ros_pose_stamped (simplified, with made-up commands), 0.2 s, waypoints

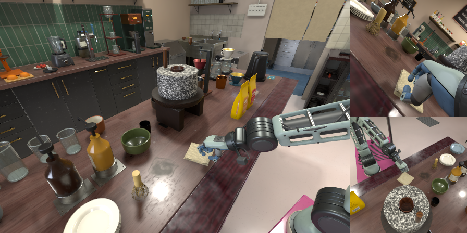R 622 223 947, 21 12 -97, 84 48 24, 5, tips 14 26 88, 15 51 89, 5 36 61, -8 34 54, -18 33 49. Camera 323 547 1406, 71 -45 -54, -54 -84 -1
pose: {position: {x: 0.6218, y: 0.2231, z: 0.9465}, orientation: {x: 0.500, y: 0.857, z: 0.106, w: 0.062}}
gripper: {position: 0.0047}
thumb: {thumb_x: 0.0142, thumb_y: 0.0262, thumb_z: 0.0884}
index: {index_x: 0.0154, index_y: 0.0505, index_z: 0.0887}
middle: {middle_x: 0.0054, middle_y: 0.0365, middle_z: 0.0607}
ring: {ring_x: -0.0082, ring_y: 0.0337, ring_z: 0.0540}
little: {little_x: -0.0177, little_y: 0.0325, little_z: 0.0489}

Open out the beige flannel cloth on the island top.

pose: {position: {x: 0.6287, y: 0.2209, z: 0.9327}, orientation: {x: 0.488, y: 0.863, z: 0.111, w: 0.068}}
gripper: {position: 0.0152}
thumb: {thumb_x: 0.0137, thumb_y: 0.0191, thumb_z: 0.0905}
index: {index_x: 0.0142, index_y: 0.0587, index_z: 0.0912}
middle: {middle_x: 0.0054, middle_y: 0.0367, middle_z: 0.0622}
ring: {ring_x: -0.0082, ring_y: 0.0338, ring_z: 0.0553}
little: {little_x: -0.0181, little_y: 0.0333, little_z: 0.0501}
